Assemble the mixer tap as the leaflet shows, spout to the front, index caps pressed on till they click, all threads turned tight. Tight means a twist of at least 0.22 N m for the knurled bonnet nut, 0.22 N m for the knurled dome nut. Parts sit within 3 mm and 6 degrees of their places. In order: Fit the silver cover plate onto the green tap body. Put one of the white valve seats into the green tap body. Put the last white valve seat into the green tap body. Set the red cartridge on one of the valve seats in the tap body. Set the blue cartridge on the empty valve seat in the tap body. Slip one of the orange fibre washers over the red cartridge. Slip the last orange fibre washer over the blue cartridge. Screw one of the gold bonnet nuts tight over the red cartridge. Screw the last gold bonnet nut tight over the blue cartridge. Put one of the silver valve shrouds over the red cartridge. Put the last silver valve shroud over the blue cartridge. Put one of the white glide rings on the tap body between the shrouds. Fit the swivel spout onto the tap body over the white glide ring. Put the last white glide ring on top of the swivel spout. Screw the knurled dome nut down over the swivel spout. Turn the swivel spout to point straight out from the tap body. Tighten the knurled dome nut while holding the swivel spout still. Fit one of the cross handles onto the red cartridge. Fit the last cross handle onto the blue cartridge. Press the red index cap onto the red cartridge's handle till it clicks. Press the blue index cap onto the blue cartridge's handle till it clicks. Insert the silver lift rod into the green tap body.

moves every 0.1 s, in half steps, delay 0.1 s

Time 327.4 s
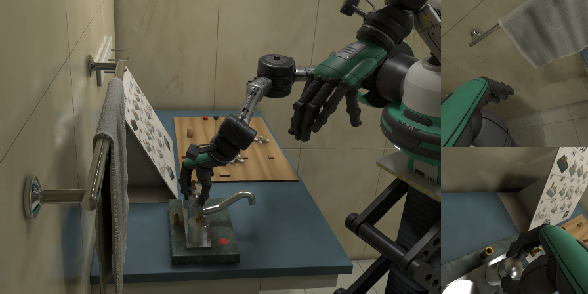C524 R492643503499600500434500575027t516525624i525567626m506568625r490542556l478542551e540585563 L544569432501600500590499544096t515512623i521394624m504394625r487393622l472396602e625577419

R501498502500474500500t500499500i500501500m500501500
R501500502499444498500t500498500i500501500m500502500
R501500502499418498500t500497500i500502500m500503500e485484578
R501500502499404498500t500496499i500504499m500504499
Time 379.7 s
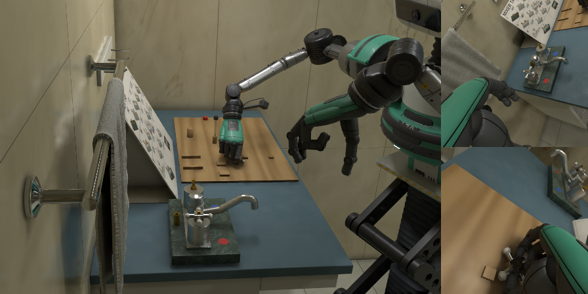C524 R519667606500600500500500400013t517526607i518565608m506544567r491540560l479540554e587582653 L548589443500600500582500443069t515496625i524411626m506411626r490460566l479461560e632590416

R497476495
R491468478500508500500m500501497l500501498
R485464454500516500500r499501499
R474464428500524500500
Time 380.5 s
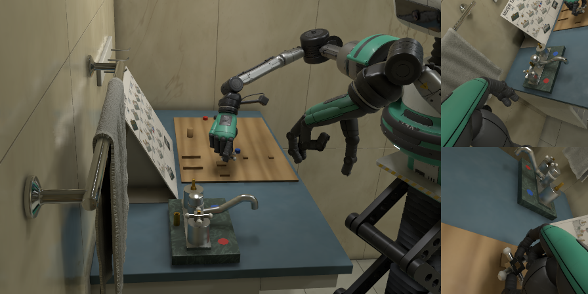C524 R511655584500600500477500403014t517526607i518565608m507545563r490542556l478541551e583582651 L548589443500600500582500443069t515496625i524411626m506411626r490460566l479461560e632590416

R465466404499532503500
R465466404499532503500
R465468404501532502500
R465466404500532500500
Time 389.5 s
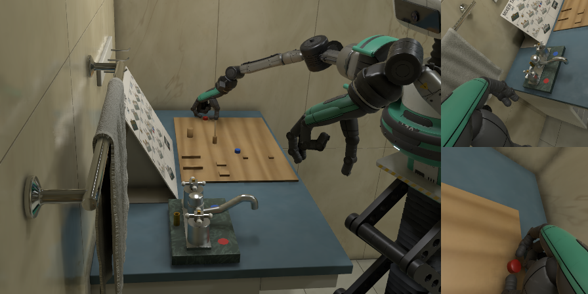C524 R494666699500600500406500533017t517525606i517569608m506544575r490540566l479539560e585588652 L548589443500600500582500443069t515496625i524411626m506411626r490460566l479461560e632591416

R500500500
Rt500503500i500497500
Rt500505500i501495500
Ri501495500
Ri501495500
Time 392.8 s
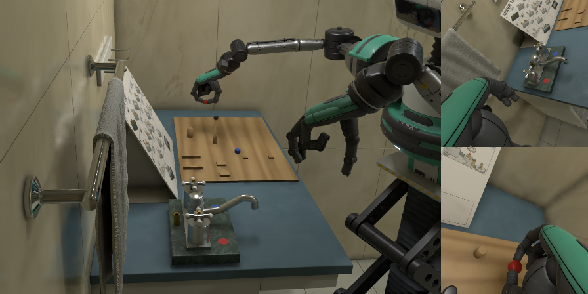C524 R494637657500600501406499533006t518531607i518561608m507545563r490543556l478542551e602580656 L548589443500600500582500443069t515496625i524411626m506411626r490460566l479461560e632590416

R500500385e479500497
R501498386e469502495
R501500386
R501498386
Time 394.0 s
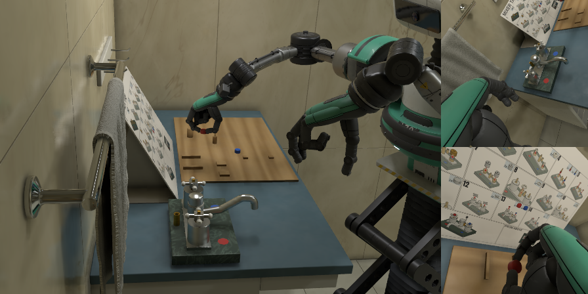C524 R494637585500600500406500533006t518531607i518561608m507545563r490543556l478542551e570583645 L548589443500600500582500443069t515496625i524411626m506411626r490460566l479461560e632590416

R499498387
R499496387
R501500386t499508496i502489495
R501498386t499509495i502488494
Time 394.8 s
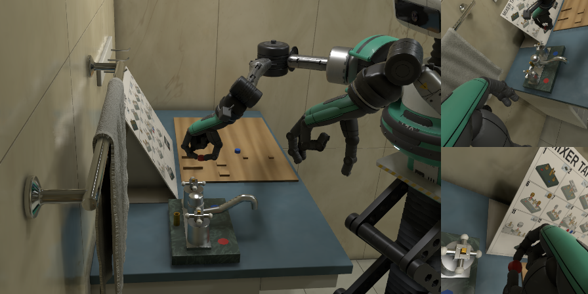C524 R493636537500600500406500533006t517531607i518561609m507545563r490543556l478542551e543585612 L548589443500600500582500443069t515496625i524411626m506411626r490460566l479461560e632590416

R501500386e475504392
R500498385e485502390
R501496386e494500390
R500496389e502500388
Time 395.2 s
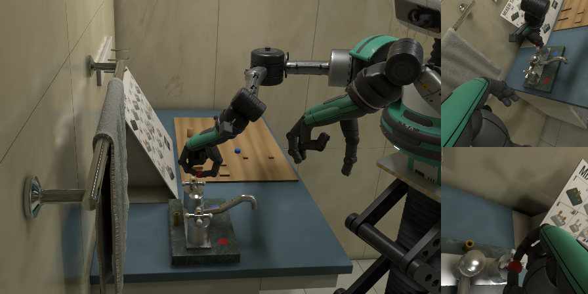C524 R493636513500600500405500533006t517531607i518561609m507545563r490543556l478542551e537586589 L548589443500600500582500443069t515496625i524411626m506411626r490460566l479461560e632590416

R500498394e510502391
R499498401499500503500e518500398
R498498423
R500498449
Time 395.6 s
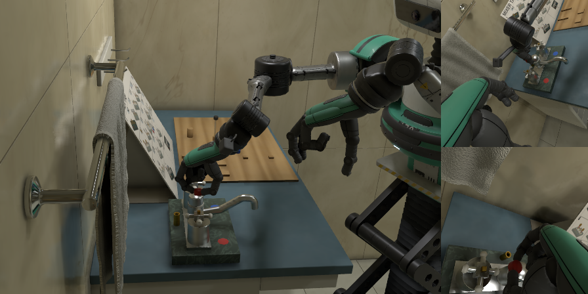C524 R493636491500600500406500533006t517531607i518561609m507545563r490543556l478542551e539586566 L548589442500600500582500443069t515496625i524411626m506411626r490460566l479461560e632590416

R499498476
Rt501508496i502489494
Rt501504497i502492496
Rt501503498i502493497
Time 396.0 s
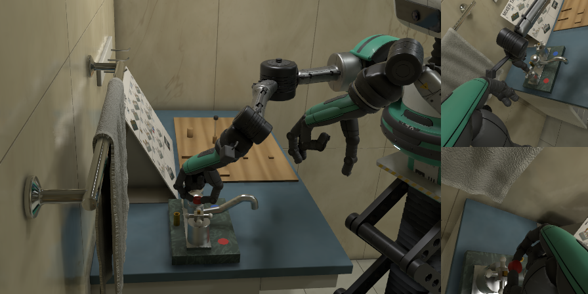C524 R493636484500600500406500533006t517531607i518561609m507545563r490543556l478542551e541586559 L548589443500600500582500443069t515496625i524411626m506411626r490460566l479461560e632590416

Ri501493497
R504510500
R508520498502500499500
R506524499
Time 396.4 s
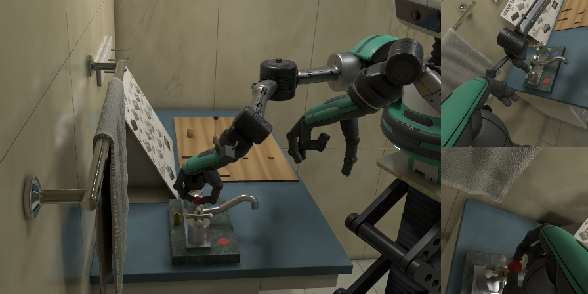C524 R494637484500600500406500533007t518531607i518561609m507545563r490543556l478542551e541586559 L548589442500600500582500443069t515496625i524411626m506411626r490460566l479461560e632590416

R504520500
R501518502
R500516500
R500516500
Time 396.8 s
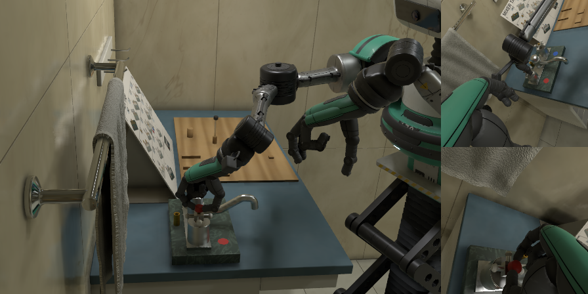C524 R495641484500600501406500533007t518531607i518561609m507545563r490543556l478542551e541589558 L548589442500600500582500443069t515496625i524411626m506411626r490460566l479461560e632590416

R502514499
R502512499
Rt500505498i502492496
R500510500t500506497i502490495
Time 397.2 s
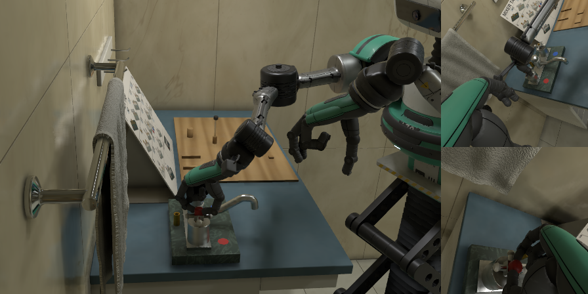C524 R494643484499600500406499533007t518531606i518561608m507545563r490543556l478542551e542590558 L548589443500600500582500443069t515496625i524411626m506411626r490460566l479461560e632590416

Rt500507497i502489495
Rt500509496i502488494
R502500499
R502494499
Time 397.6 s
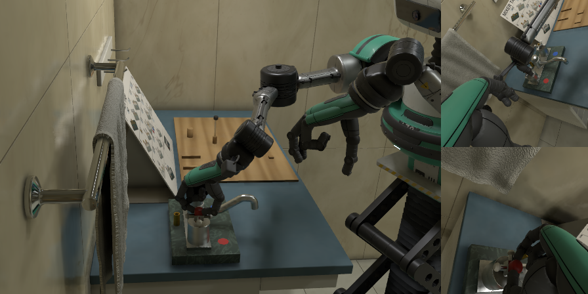C524 R494643484500600500406499533006t517532606i518561608m507545563r490543556l478542551e542590558 L548589443500600500582500443069t515496625i524411626m506411626r490460566l479461560e632590416

R502492499t501509495
Rt501508496i502489494
R502494499500500500500t501509495i502488493
hold
hold
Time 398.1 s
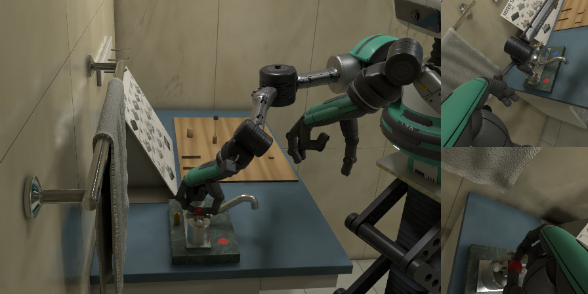C524 R494643484500600501406500533006t517531607i518561609m507545563r490543556l478542551e542590558 L548589443500600500582500443069t515496625i524411626m506411626r490460566l479461560e632590416

Rt501507497i502490495
Rt500503499i500497499
Rt500499500i500501500
Rt500498500
Rt500497500i500502499
Rt500497500i500502499
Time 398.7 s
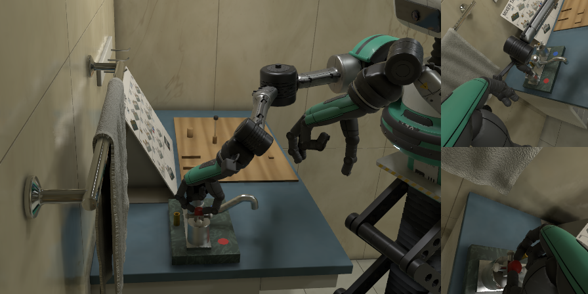C524 R495642484500600501406500533008t517530607i518563609m507545563r490543556l478542551e542589558 L548589443500600500582500443069t515496625i524411626m506411626r490460566l479461560e632590416

Rt500496500i499505499m500500502r500499501l500499501
Rt500498500m500499506r500499502
Ri500502500m500498507r500498506l501498505
Rm500499507r500499504l501499504
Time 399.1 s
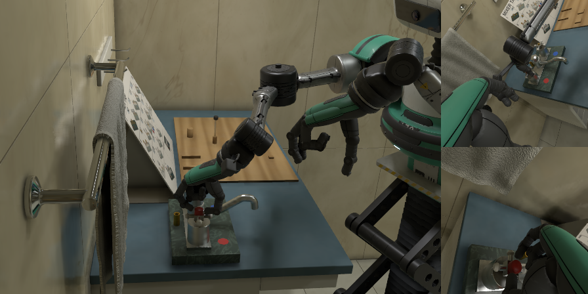C524 R495642484500600501406500533014t517526607i517567608m507544565r490542557l478541552e542589558 L548589443500600500582500443069t515496625i524411626m506411626r490460566l479461560e632590416

R499496503m500500505
R500482504m500501504r500500502l500500502
R502468513t500498500i500502500
R507470541500494500500r500500502l500500502e483480553
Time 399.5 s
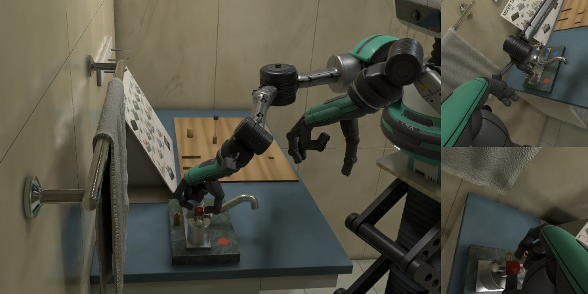C524 R494641484500600501406500533014t517526607i517567608m507543573r490541561l478540556e541589559 L548589442500600500582500443069t515496625i524411626m506411626r490460566l479461560e632590416

R510480575500486500500r500500502
R510490599499482498500r500500502l501500502
R511496610501480497500r500500502
R512500612501480497500r500500502
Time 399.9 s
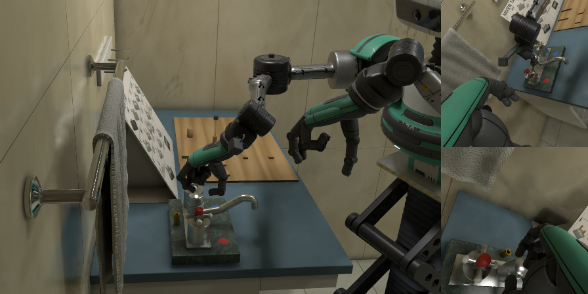C524 R496636497500600500403500525017t517525607i517569608m507544574r490541564l478539558e537586575 L548589442500600500582500443069t515496625i524411626m506411626r490460566l479461560e632590416

R514500611501480497500l500500501e511494628
R514500611501480497500e522492625
R512500612500480500500e535492623
R512500612500482500500
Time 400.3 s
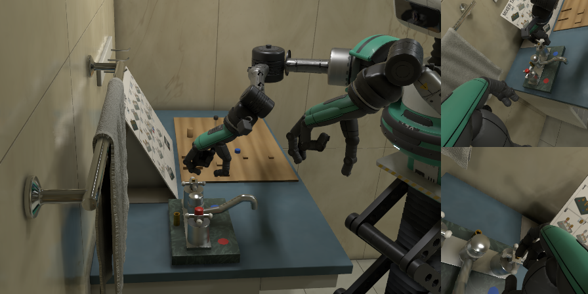C524 R498636520500600500401500511017t517524607i517569608m507544574r490541566l478539560e539586602 L548589442500600500582500443069t515496625i524411626m506411626r490460566l479461560e632590416

R513500609499482498500
R513500609501480497500
R513500609501480497500
R514500608499480498500
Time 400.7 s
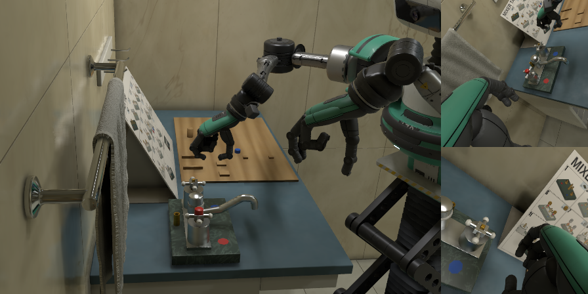C524 R501636543500600500400500497017t517524607i517569608m507544574r490541566l478539560e551585627 L548589443500600500582500443069t515496625i524411626m506411626r490460566l479461560e632590416

R514500608500480500500
R516498608500480500500
R518498607500478500500
R521498608499480498500e609494556
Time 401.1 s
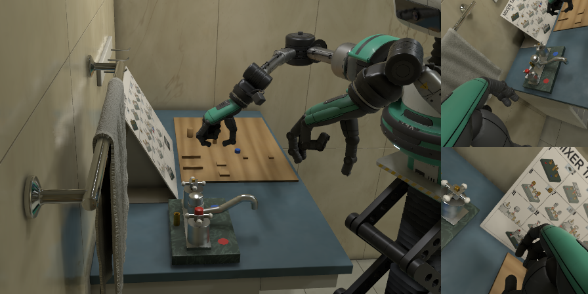C524 R504636566499600500402500483017t517524607i517569608m507544574r490541566l478539560e571583645 L548589443500600500582500443069t515496625i524411626m506411626r490460566l479461560e632590416

R523500607499482498500e610494545
R526500605499482498500
R529500606500482500500
R532498604500482500500
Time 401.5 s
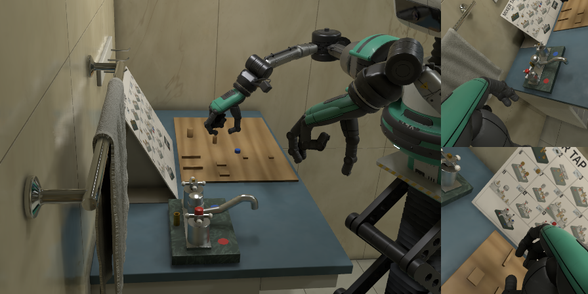C524 R509636588500600500405500469017t517524607i517569608m507544574r490541566l478539560e594581655 L548589443500600500582500443069t515496625i524411626m506411626r490460566l479461560e632590416

R536500603500482500500e594498506
R540508601500480500500e587504500
R540518596499480498500e573510496
R532538580499484498500
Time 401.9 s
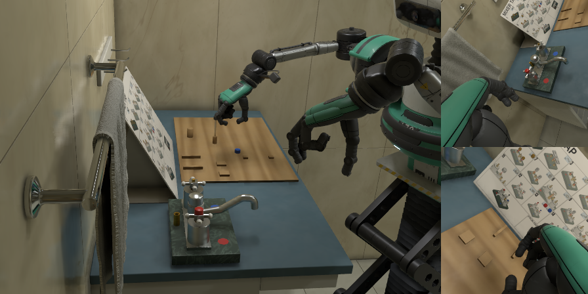C524 R516637610499600500410499457017t517524607i517569608m507544574r490541566l478539560e614580656 L548589443500600500582500443069t515496625i524411626m506411626r490460566l479461560e632590416

R524562559500488500500
R514576533
R508580516
R503566505
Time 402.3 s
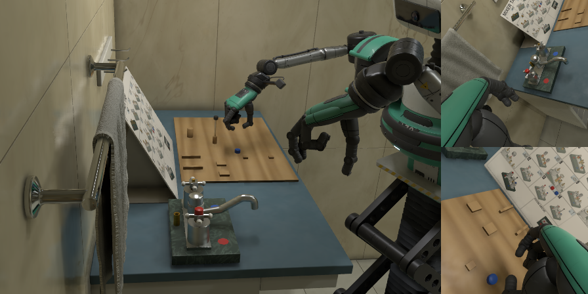C524 R521648623499600499414499449017t517524607i517569608m507544574r490541566l478539560e621582656 L548589443500600500582500443069t515496625i524411626m506411626r490460566l479461560e632591416

R501546502e487508502
R501522497e494508501
R500506500
hold
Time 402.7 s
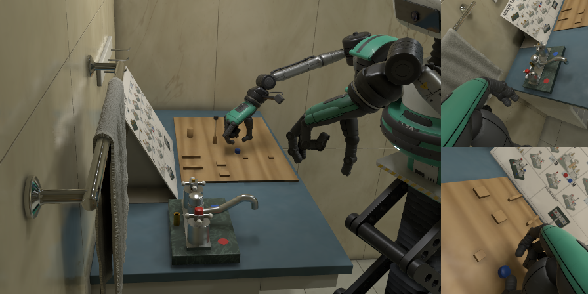C524 R522659624500600500414500449017t517524607i517569608m507544574r490541566l478539560e619583656 L548589443500600500582500443069t515496625i524411626m506411626r490460566l479461560e632590416

hold
R501508502
R504520503
R504526503
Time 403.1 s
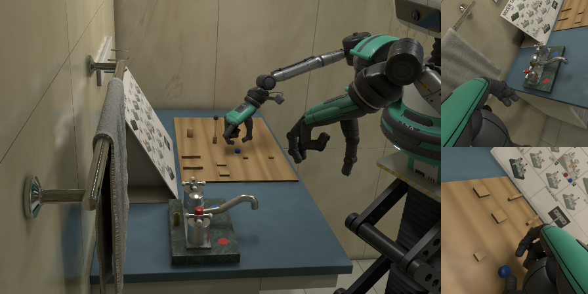C524 R522659624499600500414499449017t517524607i517569608m507544574r490541566l478539560e619583656 L548589443500600500582500443069t515496625i524411626m506411626r490460566l479461560e632590416

R501528502
R500524500
R500520500
R500512500
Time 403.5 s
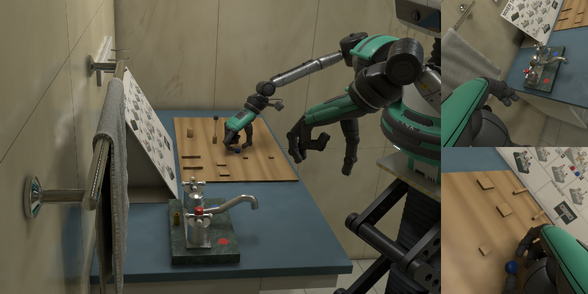C524 R522665624500600500414500449017t517524607i517569608m507544574r490541566l478539560e617584656 L548589443500600500582500443069t515496625i524411626m506411626r490460566l479461560e632590416

hold
hold
Rt500503500i500497500
Rt500505500i500494500
hold
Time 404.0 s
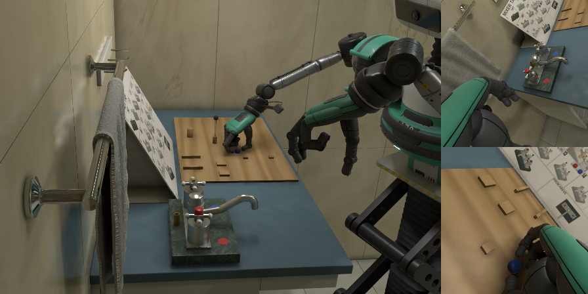C524 R522667624500600500414500449016t517525607i517569608m507544574r490541566l478539560e616584656 L548589443500600500582500443069t515496625i524411626m506411626r490460566l479461560e632590416

Ri501494500
Ri501494500
Rt501502500i501494500
Rt500500499i500498499
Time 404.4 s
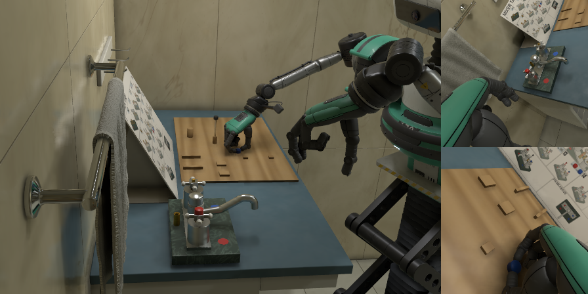C524 R522667624499600500414500449008t517529607i518561609m507544574r490541566l478539560e616584656 L548589443500600500582500443069t515496625i524411626m506411626r490460566l479461560e632590416

Rt501504498i501496497m500500498r500500498l501500498
Rt500508496i501493495m500500497r500500497
Rt501509496i502492495m500500497r500500497l501500497
Rt501510496i502489495m500500497r500500497
